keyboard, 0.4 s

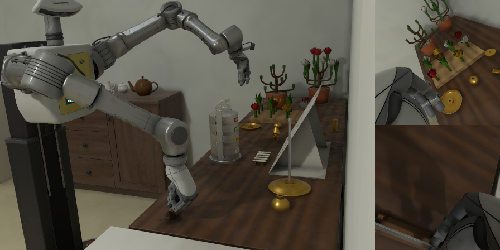R -76 500 998, -49 81 34, 66 59 -47, 0, tips 17 43 134, 20 60 135, 7 47 70, -12 41 67. L 238 252 1682, 0 100 0, -39 0 -92, 39, tips 14 -23 134, 25 -79 135, 7 -79 135, -11 -80 131. Base. Camera 531, -2 25 97, 100 7 0

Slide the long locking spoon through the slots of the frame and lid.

R> z3 thumb -2 -8 0 index -2 8 0 middle 0 0 3 ring 0 0 1 L> x1
